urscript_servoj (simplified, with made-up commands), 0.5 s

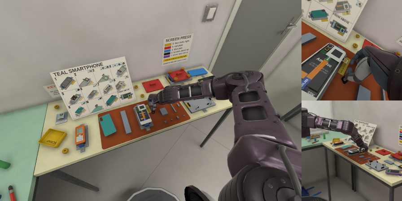R joints 81 50 -117 94 39 -28 84, 548 -182 13, 0 25 -97, 100 2 0, 6, tips 14 23 90, 16 45 92, 6 37 62, -8 34 55, -18 33 50. Torso joints 613. Base. Head -20 49. Camera 125 -30 581, 62 -23 -75, -34 -94 0
servoj([1.4206, 0.8665, -2.0385, 1.6362, 0.6863, -0.4864, 1.4662])
rq_move(236)
set_thumb([0.014, 0.023, 0.090])
set_index([0.016, 0.045, 0.092])
set_middle([0.006, 0.037, 0.062])
set_ring([-0.008, 0.034, 0.055])
set_little([-0.018, 0.033, 0.050])
set_torso([0.613])
set_base([0.000, 0.000, 0.0000])
set_head([-0.3521, 0.8488])

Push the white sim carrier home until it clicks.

servoj([1.4042, 0.8447, -2.0128, 1.6500, 0.6632, -0.5257, 1.4937])
rq_move(255)
set_thumb([0.015, 0.030, 0.090])
set_index([0.016, 0.042, 0.092])
set_middle([0.005, 0.037, 0.062])
set_ring([-0.008, 0.034, 0.056])
set_little([-0.018, 0.034, 0.049])
